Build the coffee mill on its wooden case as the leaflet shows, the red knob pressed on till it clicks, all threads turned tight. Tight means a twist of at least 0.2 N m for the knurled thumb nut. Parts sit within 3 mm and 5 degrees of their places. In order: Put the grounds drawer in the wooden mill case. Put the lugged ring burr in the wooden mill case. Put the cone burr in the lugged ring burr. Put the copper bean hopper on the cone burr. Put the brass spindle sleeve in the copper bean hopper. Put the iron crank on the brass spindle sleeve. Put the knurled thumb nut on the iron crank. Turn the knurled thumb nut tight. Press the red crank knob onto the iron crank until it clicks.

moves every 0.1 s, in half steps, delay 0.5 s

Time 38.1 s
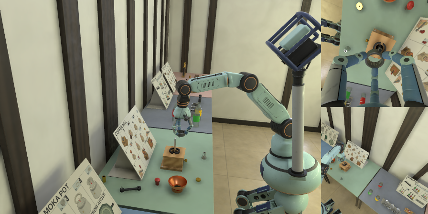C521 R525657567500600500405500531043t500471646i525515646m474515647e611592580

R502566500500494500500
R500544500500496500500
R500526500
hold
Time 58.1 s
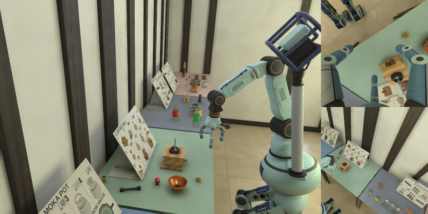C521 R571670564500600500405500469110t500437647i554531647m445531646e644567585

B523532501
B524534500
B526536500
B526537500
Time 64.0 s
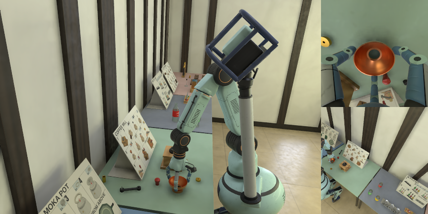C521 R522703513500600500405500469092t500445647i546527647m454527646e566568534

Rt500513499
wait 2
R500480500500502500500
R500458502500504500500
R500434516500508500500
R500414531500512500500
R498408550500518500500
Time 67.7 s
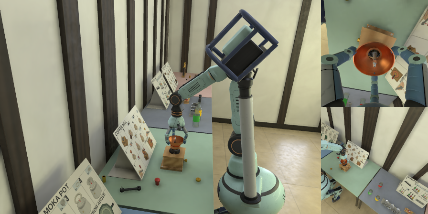C521 R521674570500600500407500538088t500446646i545524646m456525647e587562540

R500510500
R500510500
R500510500
R500508500
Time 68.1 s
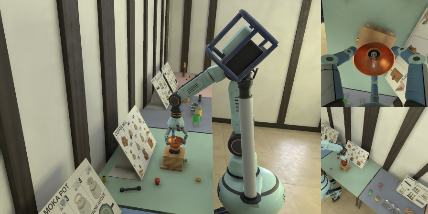C521 R521675570500600500407500538088t500446646i545525646m456525647e585562540

R500510500
R500508500
R500506500i484489497
hold
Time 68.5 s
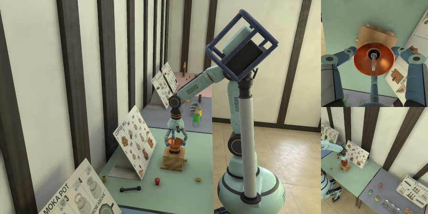C521 R521677570500600500407500538088t500446646i545525646m456525646e584563541

hold
Ri484489498
Rt500507501i490492500m510494500
Rt500495503i503501503m498501503
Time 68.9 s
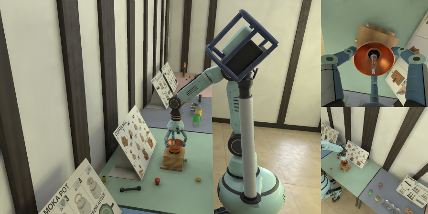C521 R521679570500600500407500538088t500446646i545525646m456525646e583563542

Rt500482503i514508503m482511503
Rt500475500i525516500m476515500
Rt500481498i521514498m482511498
Rt500490497i512508497m489507497
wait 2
R500482500t500505500i496498499m504498499
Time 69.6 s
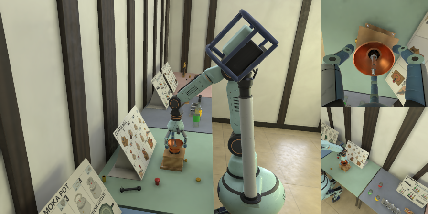C521 R521679570500600500407500538123t500428650i559533650m440534650e582563542

R500458500t500513500i490494500m510494500
R500426500t500512500i490495500
R500402498t500509499i491495499m509495499
R493386498500498500500t500506499i491495499m509495499
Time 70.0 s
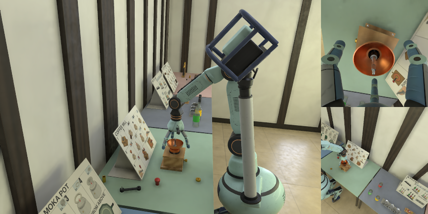C521 R521680570500600500407500538142t500418647i571541647m430541647e582563542

R486376493t500505500i491494500m509495500
R472378488502498501500t500505500i489494500m510494500
R456382482502496501500t500507500i489494500m511494500
R438392475502496501500t500508500i490494500m510494500
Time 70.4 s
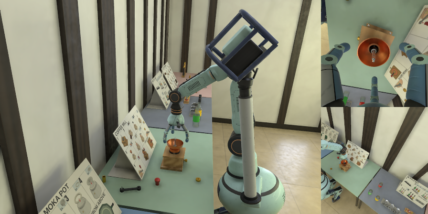C521 R520665570500600500407500538121t500432647i559534647m441534647e590562538

R421404466502496501500t500508500i490494497m510494498
R409424459502496501500t500508500i490494493m510494494
R397440452504496501500t500508500i489494489m510494490
R389460446504496501500t500509500i489494489m511493488
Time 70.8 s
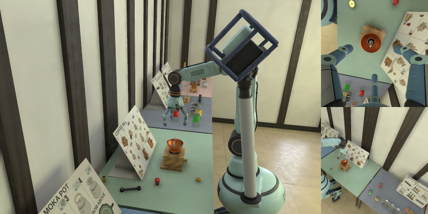C521 R515638568499600502407498536097t500439646i546527647m453527647e596561536

R388478440502496501500t500512494i490494493m510494492
R387494436502496501500t500512491i495497497m508495496
R386508434505496503500t500512488i497498499m503499499
R390526431505494503500t500511491i497498499m503499499
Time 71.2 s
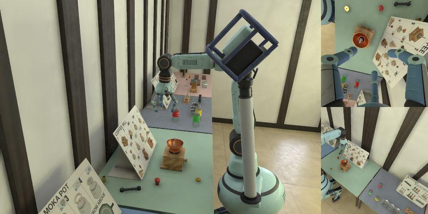C521 R496620560498600505406496533069t500450647i533519640m466519641e583563541

R394538432503494503500t500509495m502499500
R400554432503496503500t500504500i499499499m501499499
R405566435505496503500t500496503i496498498m504497498
R416580439505494503500t500495501i499500500m501500500
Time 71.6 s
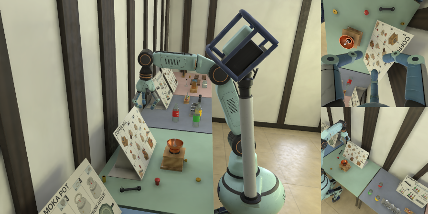C521 R475617548497600507405495531046t500463639i524514633m476513633e565568541

R424592445503496503500t500504498i500500501
R437602454503496503500m499501501
R446612464503496503500
R457616476505496503500
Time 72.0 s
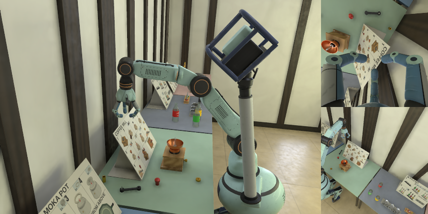C521 R451628532496599511404493527036t500471634i522512632m479512632e537587533

R466622486505496503500
R472624497503496503500
R477624506
R483620513502498501500
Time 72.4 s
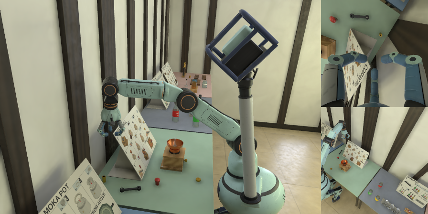C521 R438646523494599513403491524034t500474633i521512632m479512632e527599528

R486608516502496501500
R490590517
R494572516
R496548509
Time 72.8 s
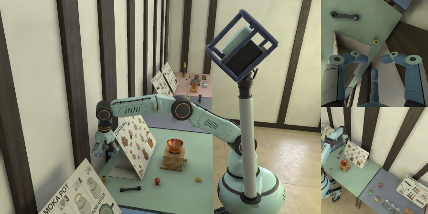C521 R430673521492598516403489522033t500475632i521512632m479513632e521607525

R497530505
R500514502
R500504500
hold
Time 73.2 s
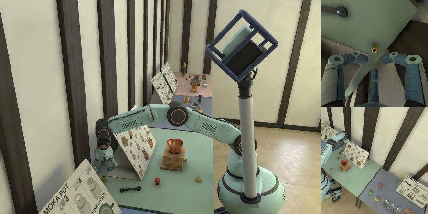C521 R428695524492598517403488520033t500475632i521512632m479513632e517615526

R500500498502500500500
R500500500
hold
hold
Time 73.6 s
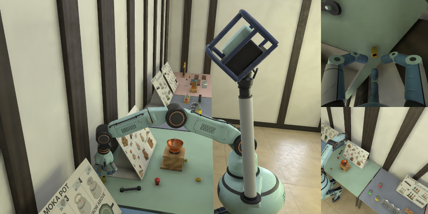C521 R427701525491598517403488520033t500475632i521512632m479513632e516618527

hold
R498512500
R497526503
R497536503
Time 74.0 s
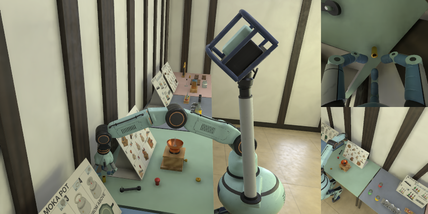C521 R427701525492598518403488520033t500475632i521512632m479513632e516618527

R500540502
R500532500500500502500
R500520500
hold
hold
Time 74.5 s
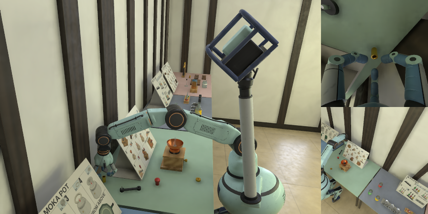C521 R427704525492598518403488520033t500475632i521512632m479513632e515621527

R500500500
hold
Rt500504500i496498500m504497500
hold
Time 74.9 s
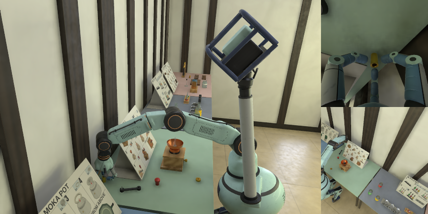C521 R427710525491598518403487520033t500475632i521512632m479513632e514622527

Rt500504500i496498500m504497500
Rt500503500i496498500m504498500
Rt500503500i496498500m504498500
Rt500503500i496497500m504498500
Rt500504500i496497500m504498500
Rt500504500i496497500m504498500
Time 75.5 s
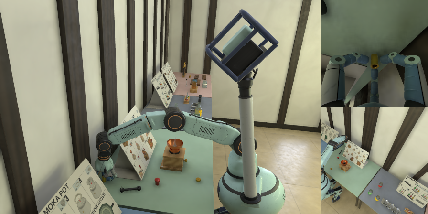C521 R427710525491598518403487520026t500479632i518511633m482510632e514622527

Rt500499500i499500500m501500500
Rt500501498i496498497m504498497
Rt500504496i493496494m507496494
Rt500507496i491495493m509495493
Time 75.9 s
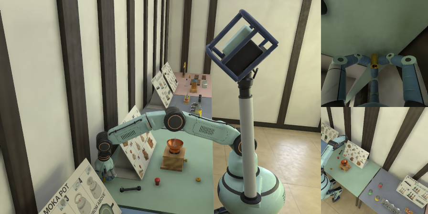C521 R427710525491598518403487520018t500482633i515509633m486508633e514622527

Rm508495495
Rm507496496
Rt500504498i493496496m505497497
Rt500503498i495497497m504498498
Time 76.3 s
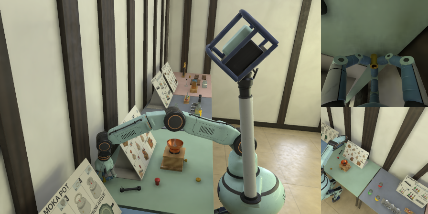C521 R427710525491598518403487520015t500483632i513507633m488507632e514622527

hold
R500498500
R501484496i495496497
R504464493
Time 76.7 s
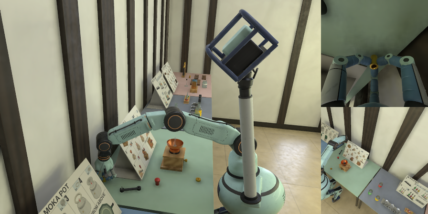C521 R427710525491598518403487520013t500484632i512507632m489506631e514622527

R505438488
R508418483
R518412473
R532414463498502499500
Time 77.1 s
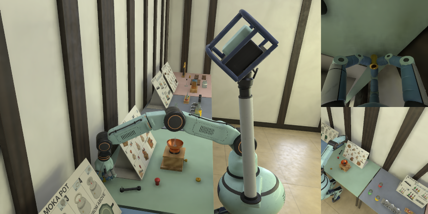C521 R427710525491598518403487520014t500484632i512507632m488507632e514622527

R546416463t500505497i493496495m506496496
R557418471498504499500t500506497i492496495m507496496
R569424480498504499500i492495494
R579430492498504499500
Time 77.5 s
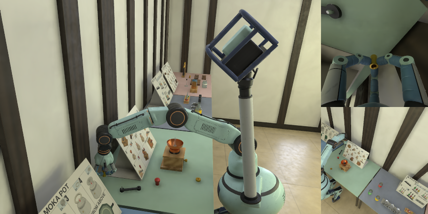C521 R428696522491598518403487520014t500483632i513507632m488507632e518613525

R586438505497504497500
R590446514495506497500
R595454525495506497500
R595462534497504497500
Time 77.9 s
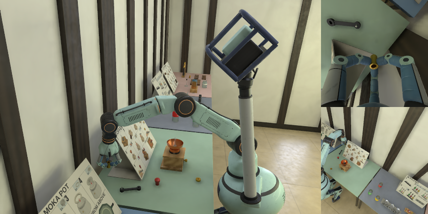C521 R437680516491598517403488521013t500484632i512507632m488506632e526601524

R595470542497504497500
R592476547497506497500
R592480553497506497500
R589484558497506497500
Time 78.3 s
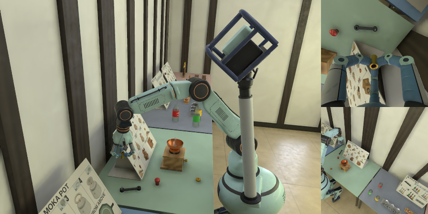C521 R458665516492599514404489525013t500484632i512507632m489506632e547579530

R588488562497506497500
R585490567497504497500
R582494572497504497500
R577498575497504497500
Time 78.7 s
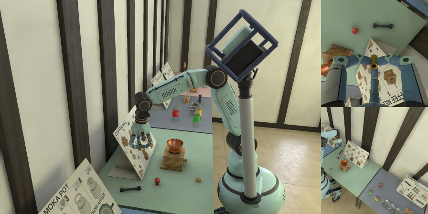C521 R476659524493599512405490528013t500484632i512507632m489506632e561570535

R572502581499506496500
R568506582
R560510582500504498500
R552514584
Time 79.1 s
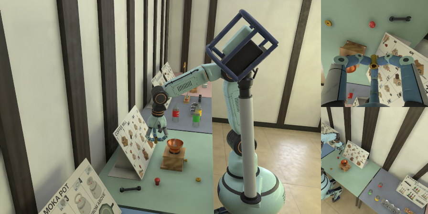C521 R498656539495599510406492532013t500484632i512507632m489506632e584563540

R537520571500502498500
R524526554
R512526530
R505522511
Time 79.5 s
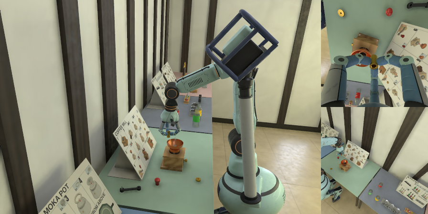C521 R513657556497600508407494535013t500484632i512507632m489506632e595561538

hold
R498504500
hold
hold
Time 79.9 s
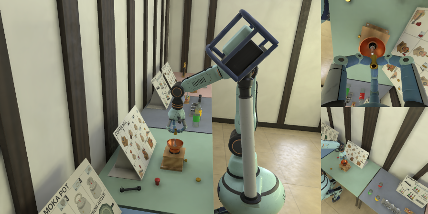C521 R520661569497600507407495537013t500484632i512507632m489506632e595561536

hold
R500502498502502500500
R500506498504502501500
R498508499506500500500
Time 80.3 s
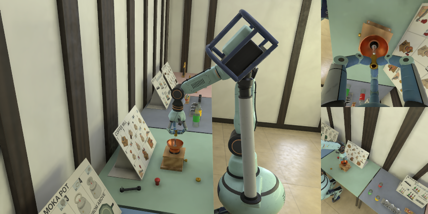C521 R521664570498600507407495537013t500484632i512507632m489506632e594561537

R498508499506500500500
R500510498
R500512500
R500512500
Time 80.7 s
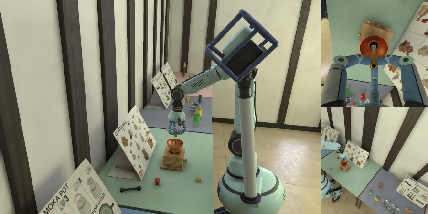C521 R521665570498600509407494537013t500484632i512507632m489506632e594561537

R500510500
R500510500
R500510500t500504497i496496497m503497498
R500508500
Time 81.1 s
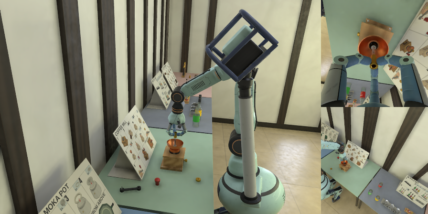C521 R520667570498599512407493537013t500484632i512507632m489506632e593561538

hold
hold
R500514500
R500528500
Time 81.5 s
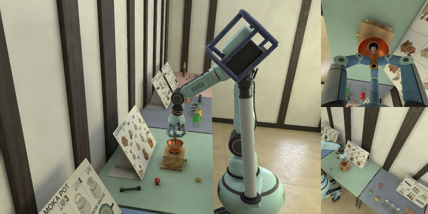C521 R520669570498599512407493537013t500484632i512506632m488506632e592561538

R500538500
R501542498i494496496m505497498
R500536498t500505497i494496496m507497496
R500522498t500506497i494495496m509496495
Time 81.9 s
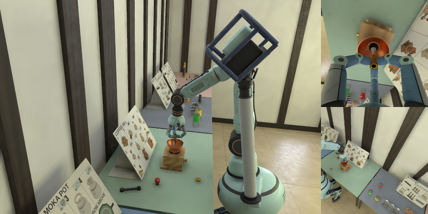C521 R520670570497599512407493537013t500484632i513506632m488506631e592561538

R501512498
hold
Rm509495494
hold
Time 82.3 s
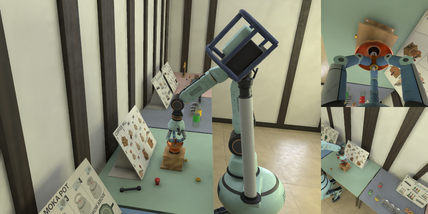C521 R520678570498599512407493537013t500484631i511506631m487506633e586562540

Rt500504498i496496497m507496496
Rt500501499i498499499m502499499
R500502498t500499500i501501500m499501500
Rt500497500i503501500m497502500
Rt500495500i505502500m496502500
